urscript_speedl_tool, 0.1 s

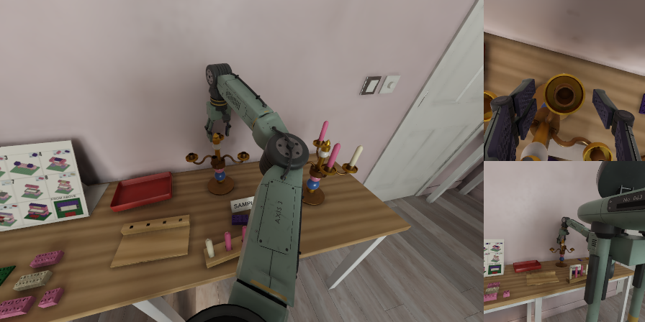R -103 329 644, -11 98 18, 88 1 47, 70. Base. Camera 561, 0 59 80, 100 0 0

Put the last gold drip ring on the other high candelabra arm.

speedl(in_tool([0.011, -0.002, -0.078, 0.00, 0.00, 0.00]), a=5)
rq_move(106)
set_base([0.000, 0.000, 0.00])
